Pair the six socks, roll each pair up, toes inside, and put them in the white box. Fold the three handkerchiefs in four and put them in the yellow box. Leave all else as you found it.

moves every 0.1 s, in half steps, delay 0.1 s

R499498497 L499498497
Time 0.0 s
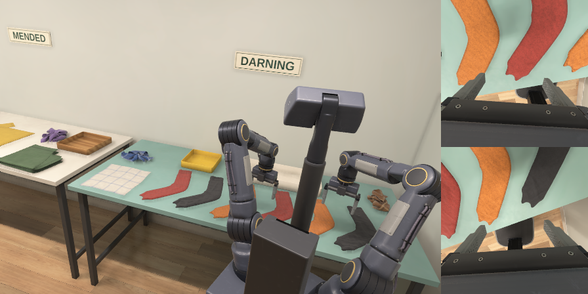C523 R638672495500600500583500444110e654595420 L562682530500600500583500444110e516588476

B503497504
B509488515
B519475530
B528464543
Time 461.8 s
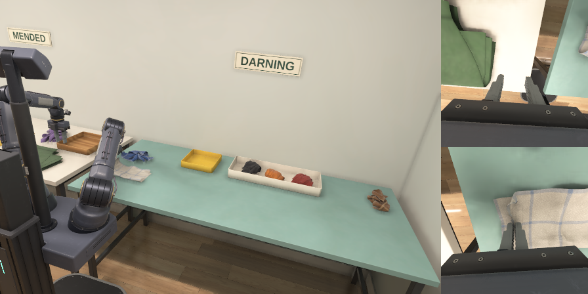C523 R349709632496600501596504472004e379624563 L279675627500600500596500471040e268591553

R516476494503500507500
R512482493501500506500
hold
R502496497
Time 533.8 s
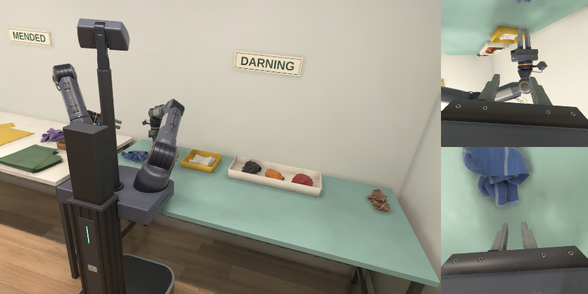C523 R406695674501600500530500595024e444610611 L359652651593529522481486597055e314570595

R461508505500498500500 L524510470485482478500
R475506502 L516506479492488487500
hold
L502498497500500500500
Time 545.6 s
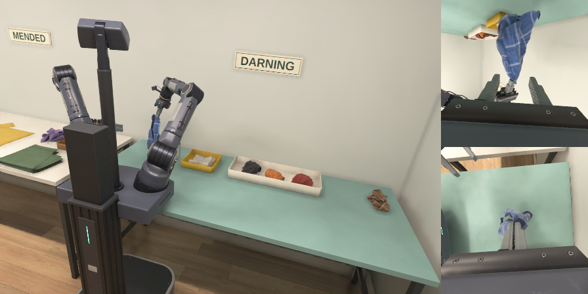C523 R412637662462592512529500596002e470581586 L364654646593518531468500595055e313572597

R515450488504498512500
R515450488504498512500
R517450489504500512500
R516450487504500512500
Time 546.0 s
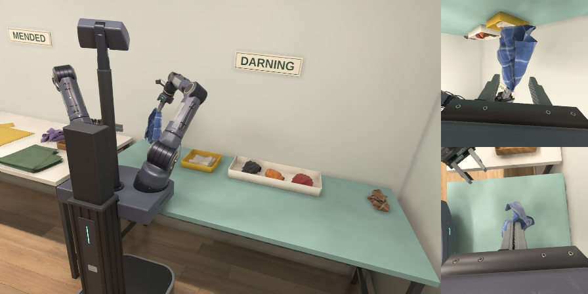C523 R415627660454588514529499596002e475579582 L364654646593518531468500595055e313572597

R516450487504500512500
R516450487504500512500
R515454488502500511500
R508468491
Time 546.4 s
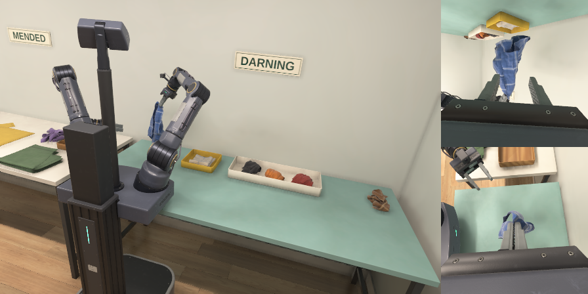C523 R418617658447583517529499596002e478577577 L364654646593518531468500595055e313572597

R505486496501500503500
R499498497
hold
hold
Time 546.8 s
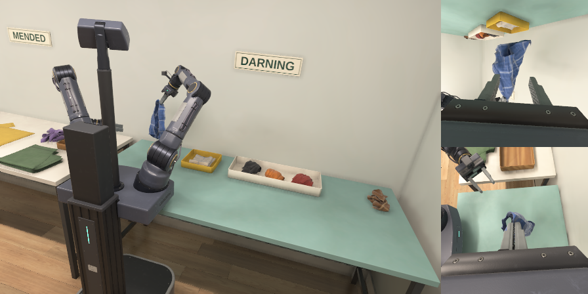C523 R419614658445582517529500596002e479577575 L364654646593518531468500595055e313572597

hold
hold
hold
R499500497
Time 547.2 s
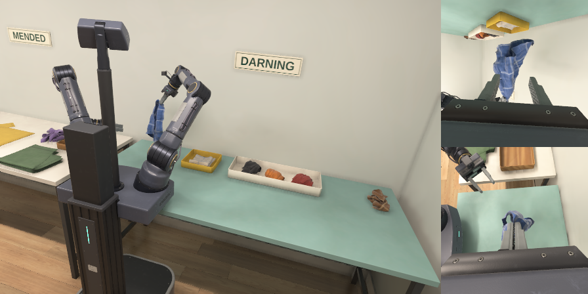C523 R419614658445582517529500596002e479577575 L364654646593518531468500595055e313572597

hold
hold
hold
hold
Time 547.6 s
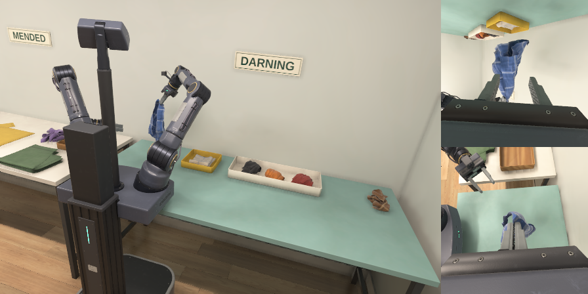C523 R418614658445582517529500596002e479577575 L364654646593518531468500595055e313572597

hold
hold
hold
hold
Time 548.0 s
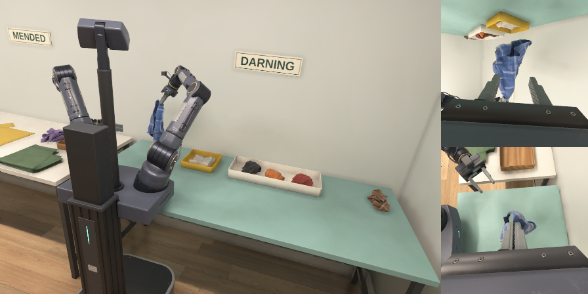C523 R418614658445582517529500596002e479577575 L364654646593518531468500595055e313572597

hold
hold
hold
hold
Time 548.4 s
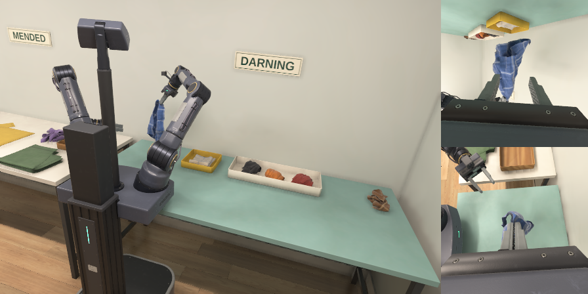C523 R418614658445582517529500596002e479577575 L364654646593518531468500595055e313572597

hold
hold
hold
hold
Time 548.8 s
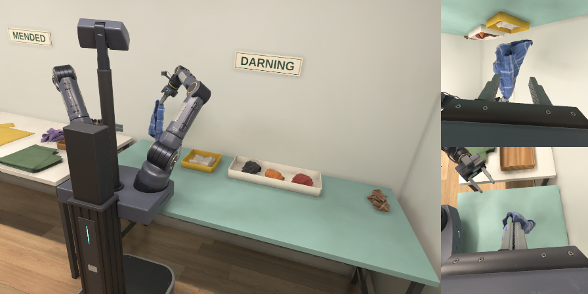C523 R418614658445582517529500596002e479577575 L364654646593518531468500595055e313572597

hold
hold
hold
hold
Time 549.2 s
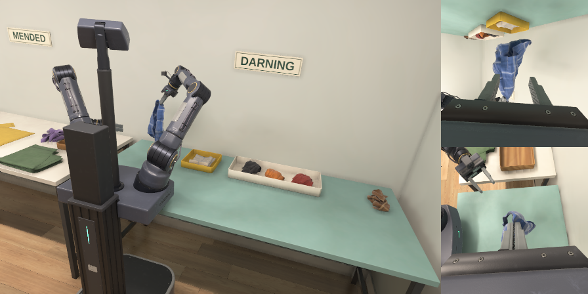C523 R418614658445582517529500596002e479577575 L364654646593518531468500595055e313572597

hold
hold
hold
hold
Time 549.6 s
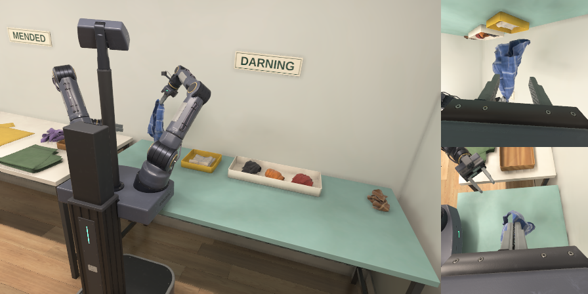C523 R418614658445582517529500596002e479577575 L364654646593518531468500595055e313572597

hold
hold
hold
hold
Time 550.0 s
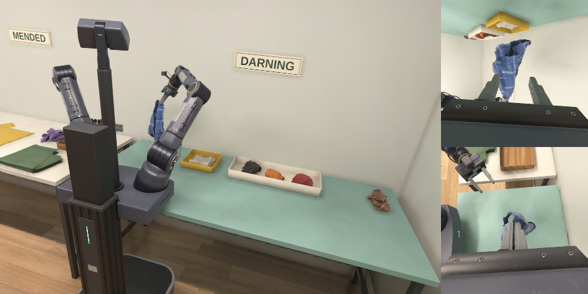C523 R418614658445582517529500596002e479577575 L364654646593518531468500595055e313572597

hold
hold
hold
hold
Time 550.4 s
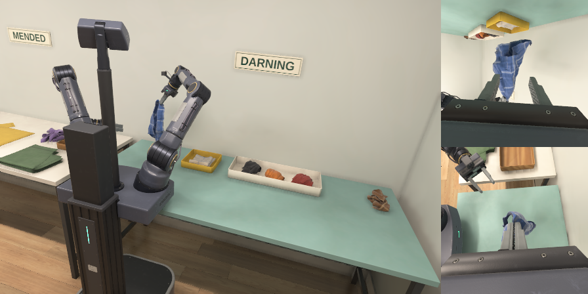C523 R418614658445582517529500596002e479577575 L364654646593518531468500595055e313572597

hold
hold
hold
hold
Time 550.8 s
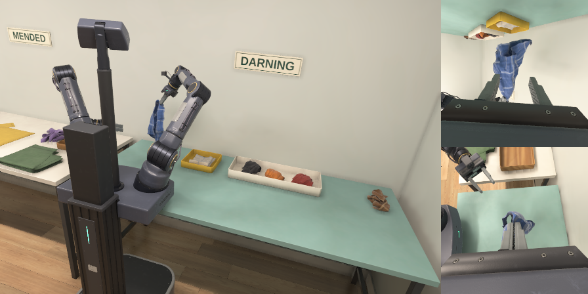C523 R418614658445582517529500596002e479577575 L364654646593518531468500595055e313572597

hold
hold
hold
hold
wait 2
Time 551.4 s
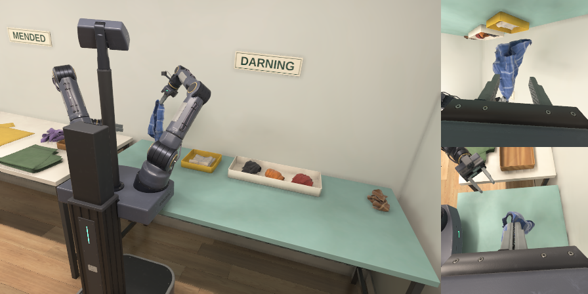C523 R418614658445582517529500596002e479577575 L364654646593518531468500595055e313572597

hold
hold
hold
hold
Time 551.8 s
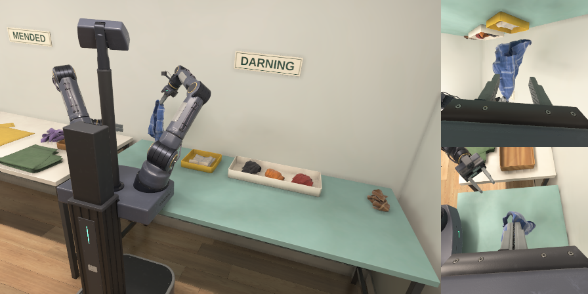C523 R418614658445582517529500596002e479577575 L364654646593518531468500595055e313572597

hold
hold
hold
hold
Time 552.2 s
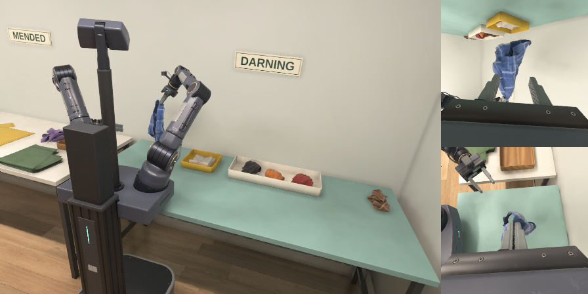C523 R418614658445582517529500596002e479577575 L364654646593518531468500595055e313572597

hold
hold
hold
hold
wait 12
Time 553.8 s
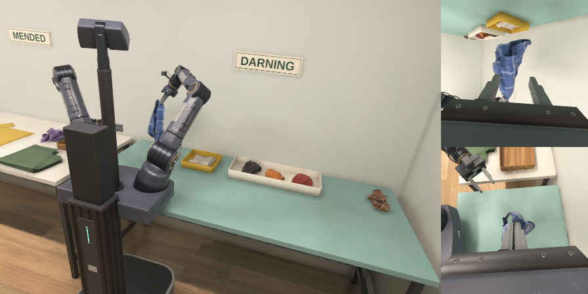C523 R418614658445582517529500596002e479577575 L364654646593518531468500595055e313572597

hold
hold
hold
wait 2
R501498496500512500500
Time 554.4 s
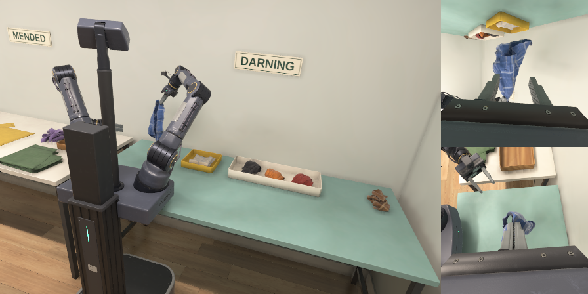C523 R418614658445582517529500596002e479577575 L364654646593518531468500595055e313572597

R501498496500524500500
R501498496500530500500
R501498496502530501500
R501498496502530501500
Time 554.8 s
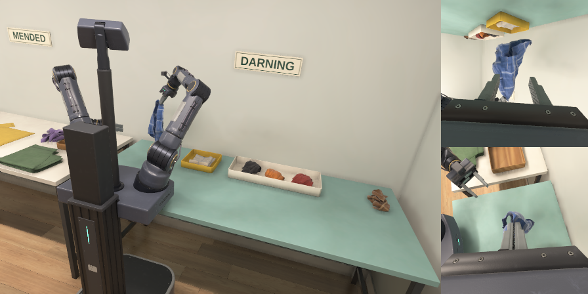C523 R418614657449582525544500590002e479574571 L364654646593518531468500595055e313572597

R501498496500530500500
R501498496500530500500
R501498496500530500500
R501498496500530500500
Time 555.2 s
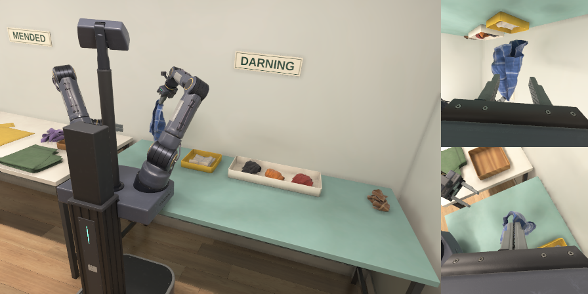C523 R418614657455582536563500578002e477570565 L364654646593518531468500595055e313572597

R501498496500530500500
R501498496500530500500
R499498494500530500500
R501498496500530500500
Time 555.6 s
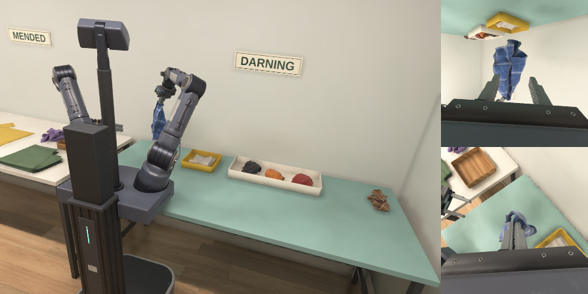C523 R418614657464582545578500563002e474566560 L364654646593518531468500595055e313572597

R502498494500530500500
R501498496500530500500
R501498496500530500500
R501500496500530500500
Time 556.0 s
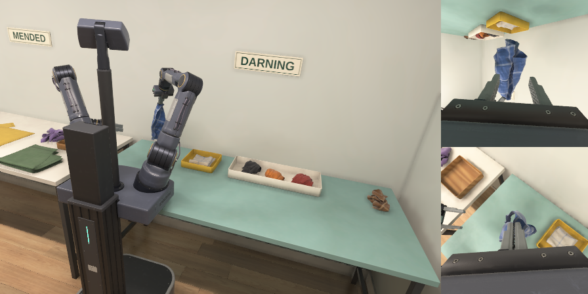C523 R418614656474582551590500544002e470564557 L364654646593518531468500595055e313572597

R501498496500530500500
R501498496500530500500
R500498493500530500500
R500500493500530500500
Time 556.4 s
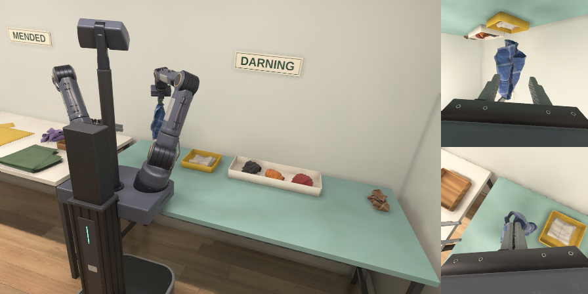C523 R418614656486582556597500524002e466562556 L364654646593518531468500595055e313572597

R502498494500530500500
R501498496500530500500
R501498496500530500500
R501500496500530500500
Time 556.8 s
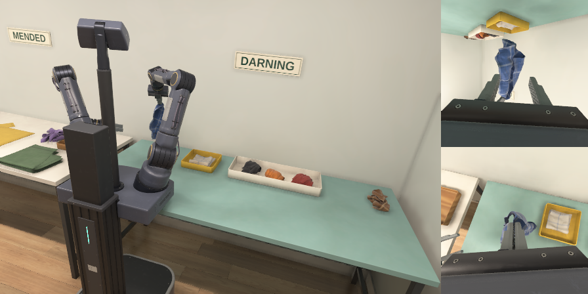C523 R418614655498582557600500502002e462561556 L364654646593518531468500595055e313572597

R501498496501530498500
R501498496501530498500
R499498494500530500500
R500500493502530501500
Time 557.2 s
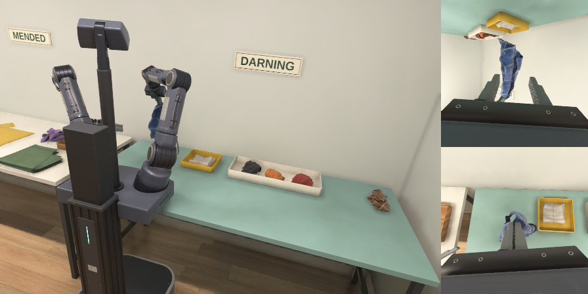C523 R418614655511582556598500481002e457561558 L363654646593518531468500595055e313572597

R502498494502530501500
R502500494500530500500
R501498496500530500500
R501498496500530500500
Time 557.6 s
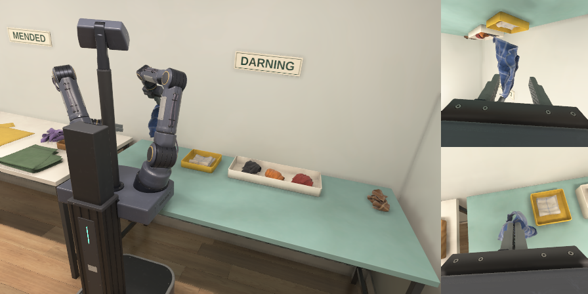C523 R417614654523582553592500460002e452561560 L363654646593518531468500595055e313572597

R502498494500530500500
R502500494500530500500
R501498496500530500500
R501498496500530500500e476512525
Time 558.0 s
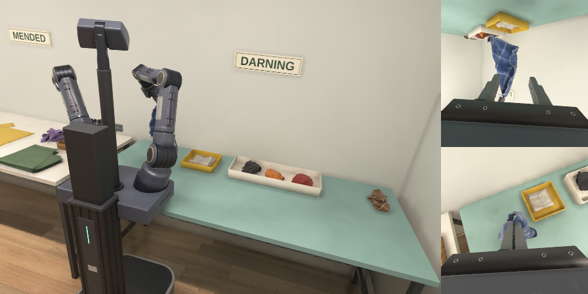C523 R417614654534582546581500441002e446562564 L363654646593518531468500595055e313572597

R502500494500530500500
R502500494500530500500
R499498494500528500500
R501498496500516500500
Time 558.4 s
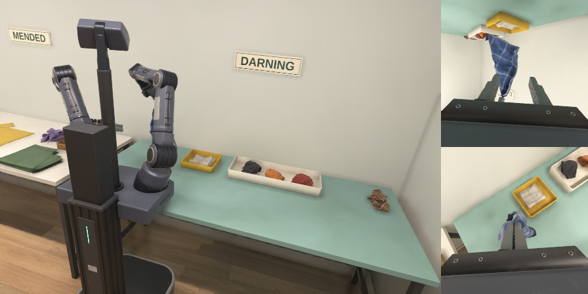C523 R417614653543582538566500425002e441564568 L364654646593518531468500595055e313572597

hold
hold
hold
hold
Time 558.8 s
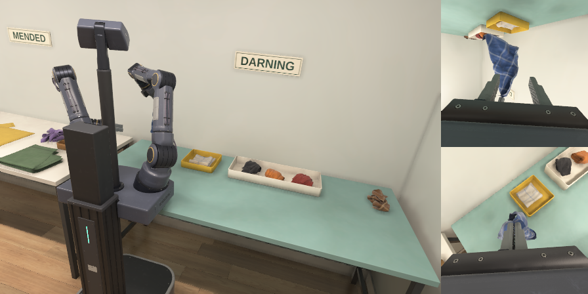C523 R417614653545582536562500422002e439565570 L364654646593518531468500595055e313572597

hold
hold
hold
hold
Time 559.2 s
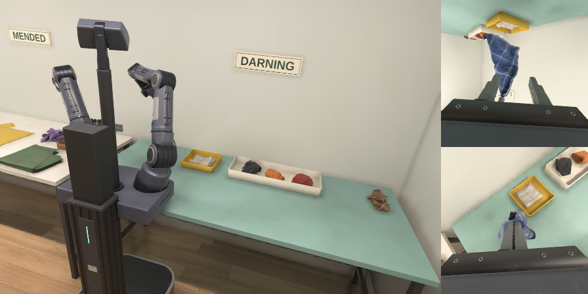C523 R417614653545582536563500422002e439565570 L363654646593518531468500595055e313572597

hold
hold
R502498497500502500500
hold
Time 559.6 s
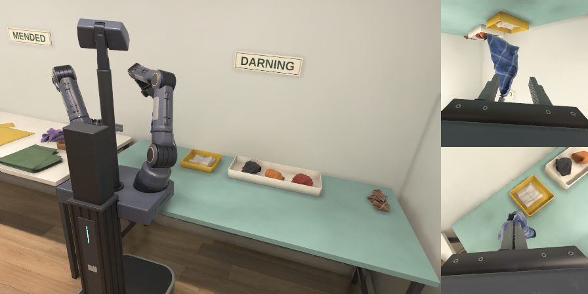C523 R417614653545582536563500422002e439565570 L363654646593518531468500595055e313572597

hold
hold
hold
hold
hold
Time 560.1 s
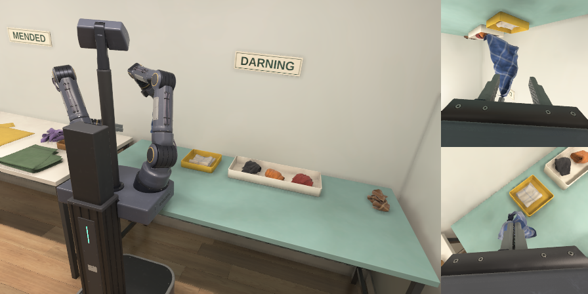C523 R417614653545582535562500421002e439565570 L363654646593518531468500595055e313572597

hold
hold
hold
hold
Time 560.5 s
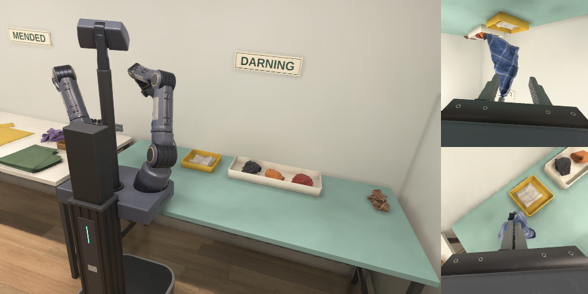C523 R417614653545582535562500421002e439565570 L363654646593518531468500595055e313572597

hold
hold
hold
hold
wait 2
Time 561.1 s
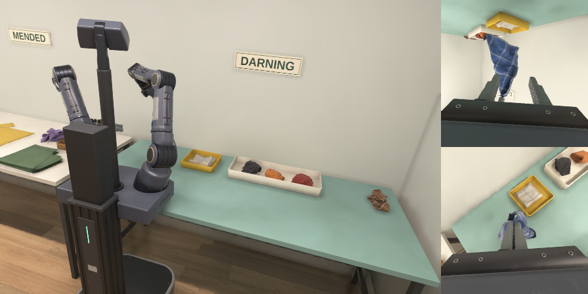C523 R417614653545582535562500421002e439565570 L363654646593518531468500595055e313572597

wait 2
L504500498500500500495
L520504499500498500500
L536510500500494500500
L544512502500492500500
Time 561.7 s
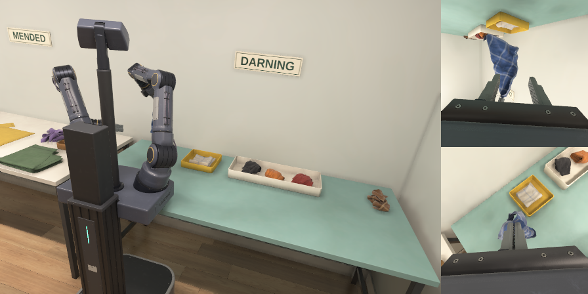C523 R417614653545582535562500421002e439565570 L365655646593518532468500595050e313572597

L546512503500492500500
L546512503499492502500
L546512503499492502500
L544512505500492500500
